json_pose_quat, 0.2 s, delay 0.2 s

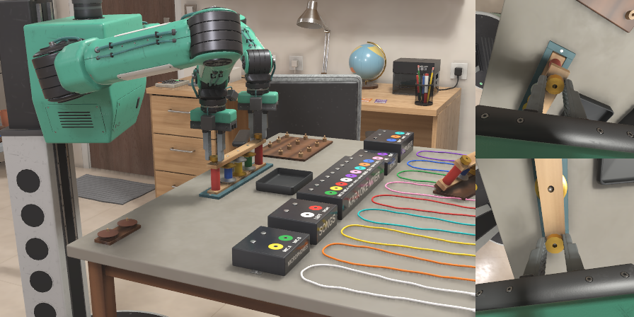R 351 -31 105, 0 0 -100, 97 -24 0, 24. L 437 213 105, 0 0 -100, 100 -6 0, 24. Base. Camera 653 -1669 569, -14 95 -27, 99 14 -2
{"right": {"position": [0.351, -0.031, 0.105], "rotation": [0.000, -0.786, -0.618, 0.000], "gripper": 0.024}, "left": {"position": [0.437, 0.213, 0.105], "rotation": [0.000, 0.728, 0.685, -0.002], "gripper": 0.024}, "base": [0.000, 0.000, 0.000]}

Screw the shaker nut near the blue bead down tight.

{"right": {"position": [0.351, -0.032, 0.106], "rotation": [0.001, -0.965, -0.262, 0.000], "gripper": 0.013}, "left": {"position": [0.438, 0.214, 0.106], "rotation": [0.000, 0.945, 0.326, -0.003], "gripper": 0.012}}
